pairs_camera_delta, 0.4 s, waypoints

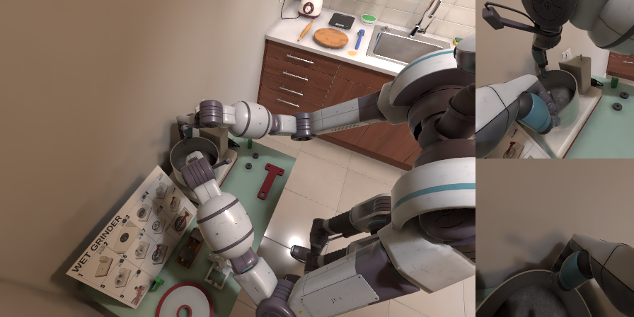R -232 -82 1055, -25 67 70, -55 -69 46, 0, tips 22 50 153, 25 66 154, 9 56 79. L -127 58 970, 17 46 87, 57 68 -47, 0, tips 21 -48 153, 25 -63 155, 9 -56 79. Base. Camera 1030, 4 -59 -81

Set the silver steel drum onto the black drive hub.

R: position x=+1 y=+3 z=+4 rotation rx=+0.0 ry=-0.2 rz=-0.1 thumb thumb_x=+4 thumb_y=+32 thumb_z=-16 index index_x=+6 index_y=-30 index_z=-16 middle middle_x=+0 middle_y=+0 middle_z=+0 | L: position x=+1 y=+4 z=+4 rotation rx=+0.0 ry=+0.1 rz=+0.2 grip=+1 thumb thumb_x=+5 thumb_y=-33 thumb_z=-15 index index_x=+7 index_y=+35 index_z=-18 middle middle_x=+0 middle_y=+0 middle_z=+0 | base forward=+0 left=+0 turn_left=+0.0
